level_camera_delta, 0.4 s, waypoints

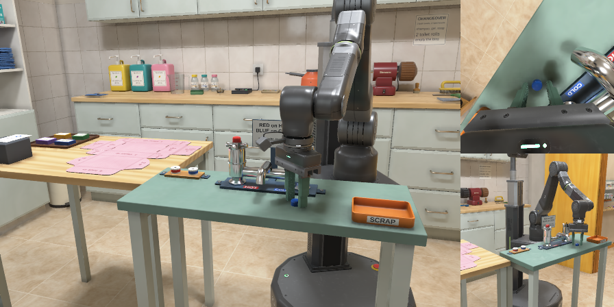R 147 340 801, 0 100 0, -46 0 89, 37. Camera 1175, -1 27 96, 100 3 0

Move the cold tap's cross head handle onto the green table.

R505393517500500500518
